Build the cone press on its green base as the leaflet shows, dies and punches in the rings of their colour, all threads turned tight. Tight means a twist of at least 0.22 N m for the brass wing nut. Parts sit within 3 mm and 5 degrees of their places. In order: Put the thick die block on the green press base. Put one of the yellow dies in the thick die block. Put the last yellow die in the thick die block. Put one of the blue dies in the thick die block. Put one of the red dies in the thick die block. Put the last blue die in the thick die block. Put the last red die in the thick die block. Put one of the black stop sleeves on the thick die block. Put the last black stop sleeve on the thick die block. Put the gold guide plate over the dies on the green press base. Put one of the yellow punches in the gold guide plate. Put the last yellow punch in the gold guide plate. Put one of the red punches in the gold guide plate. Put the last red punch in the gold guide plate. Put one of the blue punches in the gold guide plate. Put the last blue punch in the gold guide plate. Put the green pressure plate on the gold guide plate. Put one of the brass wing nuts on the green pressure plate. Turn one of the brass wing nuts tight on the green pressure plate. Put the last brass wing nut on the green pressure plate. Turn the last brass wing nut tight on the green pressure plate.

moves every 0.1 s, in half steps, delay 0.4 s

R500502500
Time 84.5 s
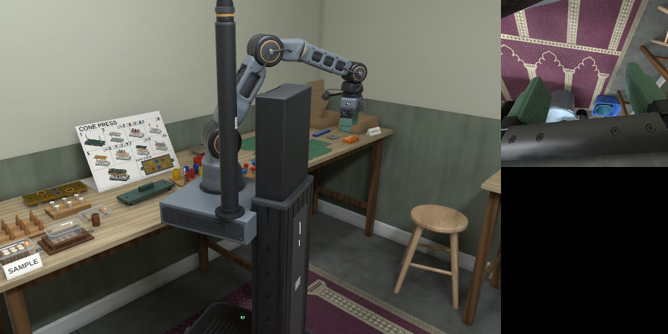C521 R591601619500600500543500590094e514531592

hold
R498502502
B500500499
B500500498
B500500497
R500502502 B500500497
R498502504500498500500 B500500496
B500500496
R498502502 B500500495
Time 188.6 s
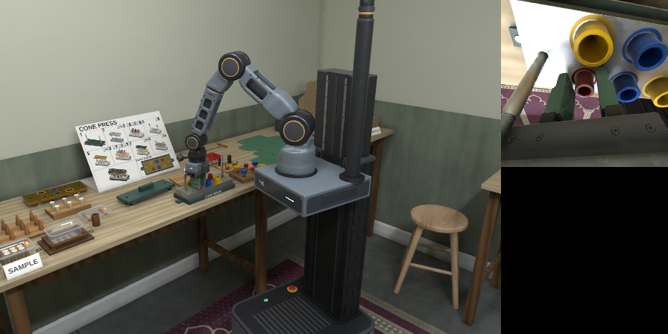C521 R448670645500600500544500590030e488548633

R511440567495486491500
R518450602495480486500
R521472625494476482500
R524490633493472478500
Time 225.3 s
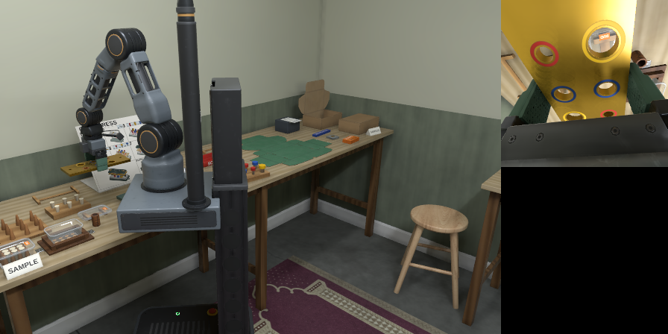C521 R358639624500600500568500427092e404526597

R592498578
R593500576
R593502576501498498500
R594502574
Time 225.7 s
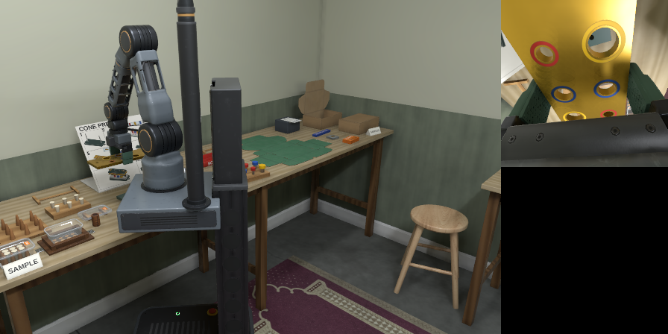C521 R377638638499600500569500428092e413524598

R596504571
R601506564
R606508558
R610510544501498498500
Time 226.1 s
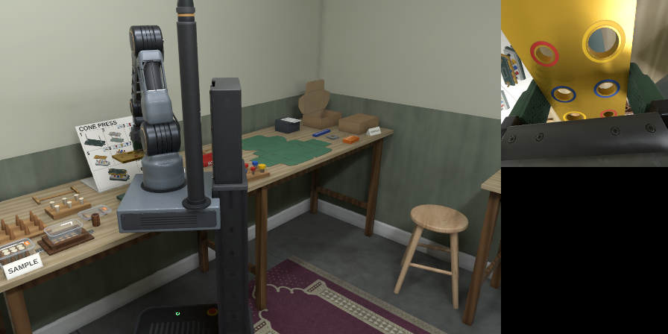C521 R396638654499600500570500428092e418525603

R614512528
R615514507
R615518487
R602520471501500498500
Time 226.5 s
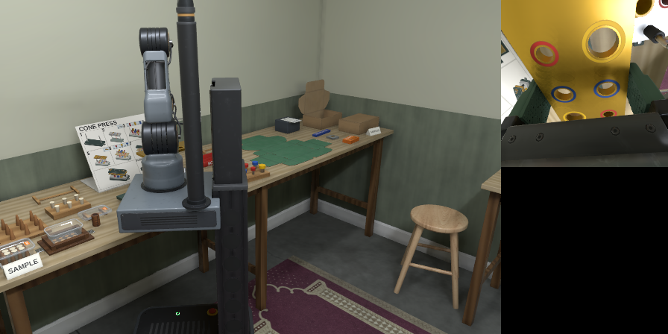C521 R417640666499600500570500428092e423526611

R588520460
R565518461
R545518467
R524514480
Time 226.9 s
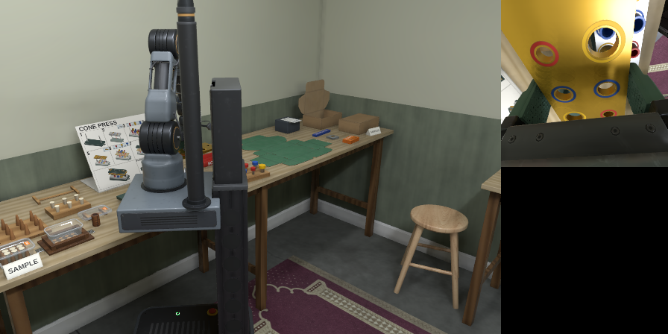C521 R442643666500600500570500429092e433528614

R510508491
hold
hold
hold
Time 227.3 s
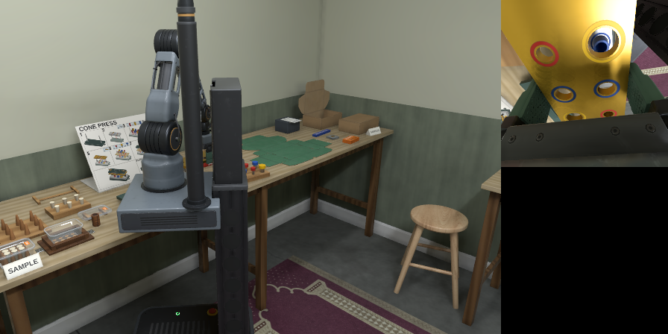C521 R452647659500600500570500429092e438528614

hold
R500502500
R500506500500498500500
R500508500
R500510500
R500510500
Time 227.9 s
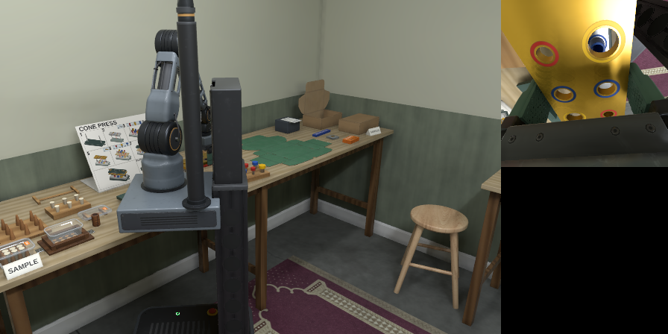C521 R452647659500600500570500429092e438528614

R500512500
R500510500
R500510500
R500510500
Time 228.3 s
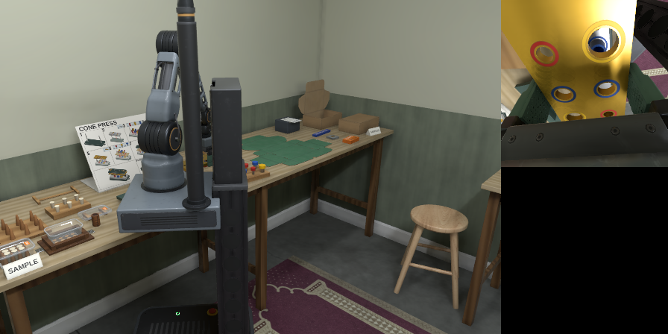C521 R452649659500600500571500430092e438529615

R500512500
R500510500
R500510500
R498510499
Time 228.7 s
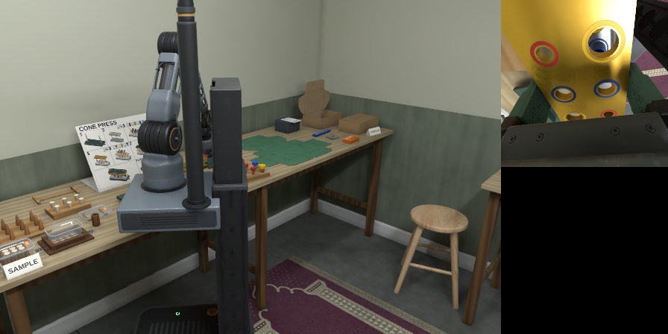C521 R452652659500600500571500430092e439530618

R498512499
R500512500
R500510500
R500510500
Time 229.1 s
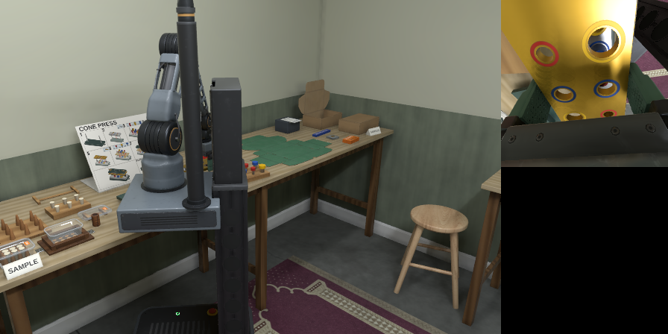C521 R453654659500600500571500430092e440531620

R500510500
R500512500
R500510500
R500510500
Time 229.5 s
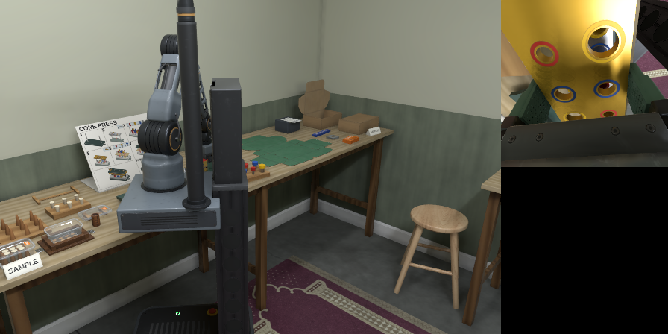C521 R452657659500600500571500429092e440533622

R500510500
R500512500
R500512500
R500510500
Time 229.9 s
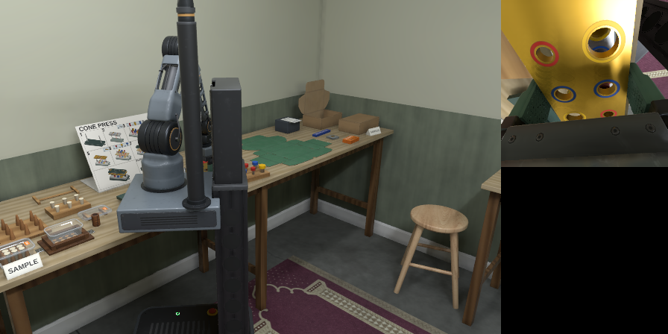C521 R452659659500600500571500429092e441534624

R500510500
R500510500
R500508500
hold
